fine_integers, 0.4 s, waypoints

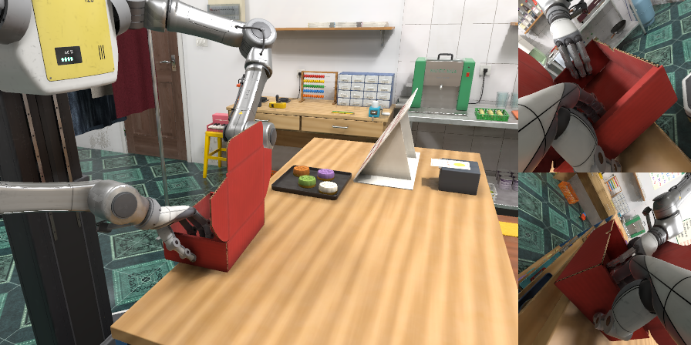R 488 -110 883, 44 15 -89, -2 99 16, 19, tips 16 36 133, 25 71 135, 7 71 135, -11 75 131. L 512 97 869, 10 0 -100, 6 100 1, 66, tips 12 -10 134, 24 -93 135, 6 -91 135, -12 -92 131. Base. Camera 944 -759 1366, -38 85 -35, 91 41 -1
48819,-10994,88278,184,26795,2204,1869,1635,3644,13286,2524,7120,13529,672,7144,13509,-1126,7532,13087,51192,9721,86933,988,30428,39,6643,1186,-970,13418,2443,-9328,13514,629,-9138,13544,-1172,-9188,13115,0,0,0

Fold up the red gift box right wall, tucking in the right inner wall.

49074,-11021,88204,252,25433,1835,376,1774,5695,12517,2311,5555,13073,645,6380,13224,-1126,7140,13035,51066,9944,86009,1083,30414,496,6677,1220,-977,13422,2692,-9430,13617,628,-9203,13535,-1169,-9206,13116,4,7,0
